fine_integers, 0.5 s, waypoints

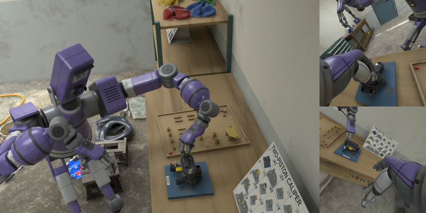R 481 -55 1089, 0 1 -100, 67 74 1, 96, tips 15 -12 123, 21 106 124, 4 106 125, -13 107 122. L 481 359 941, 0 -8 -100, -2 100 -8, 5, tips 17 -38 124, 24 -57 125, 6 -59 125, -10 -42 56. Base. Camera 1479 -371 2014, -71 43 -55, 56 83 -7
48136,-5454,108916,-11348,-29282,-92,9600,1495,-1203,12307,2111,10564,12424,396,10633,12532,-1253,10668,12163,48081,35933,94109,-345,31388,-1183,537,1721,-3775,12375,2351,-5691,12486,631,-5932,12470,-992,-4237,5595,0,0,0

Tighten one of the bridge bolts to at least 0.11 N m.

48140,-5447,108920,-11342,-29275,-99,9600,1492,-1201,12307,2112,10562,12425,394,10631,12533,-1256,10666,12164,48335,35788,94149,-69,31390,-1196,0,1357,-5000,11867,2228,-5129,12289,585,-5437,12237,-990,-4240,5588,11,33,-7
